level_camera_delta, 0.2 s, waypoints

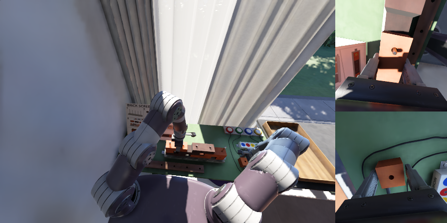R 549 858 285, 0 100 0, 3 0 100, 68. L 70 748 358, 1 100 0, -10 0 -99, 55. Base. Camera 888, 0 74 67, 100 0 0

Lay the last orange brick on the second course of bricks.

R500500501500500500460 L500502500500500500513 B500500500
